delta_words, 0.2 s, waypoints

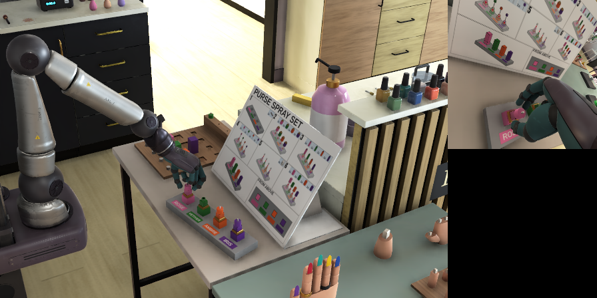R -102 949 1384, -1 100 0, 100 1 -3, 27, tips 15 26 125, 24 68 125, 6 68 125, -10 40 66, -21 39 59. Base. Camera 1033, 0 51 86, 100 -1 0

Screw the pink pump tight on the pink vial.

R right 1 up 1 near 1 ccw 12 tipright 1 open 1t500500500i500500500m500500500r500500500l500500500 B500500500
